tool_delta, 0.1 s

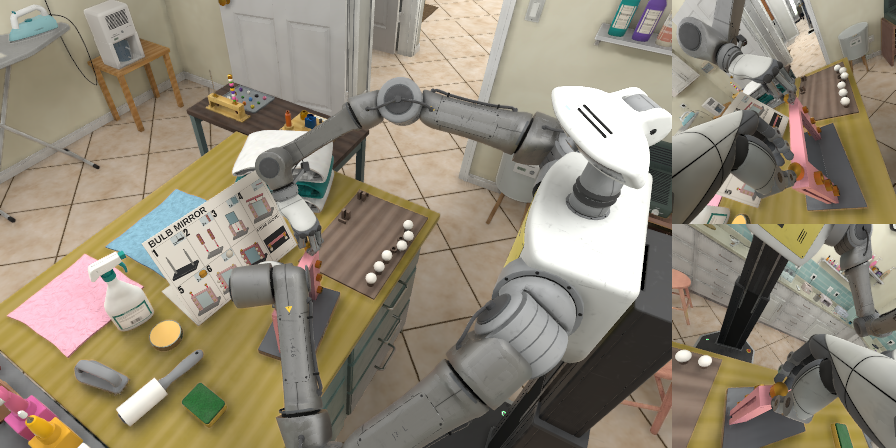R -77 870 756, 0 100 0, 59 0 -81, 17, tips 16 33 134, 26 66 136, 7 66 136, -11 47 60. L -140 860 578, 0 100 0, 0 0 -100, 14, tips 16 -35 134, 25 -66 136, 7 -66 135, -11 -44 72. Base. Camera 1120, 0 72 69, 100 1 0

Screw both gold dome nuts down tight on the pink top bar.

R501500504500500500485t502514496i499493498m499493497r500500500 L500499500500500500501t500500500i500499499m500500500r500499500 B500500500
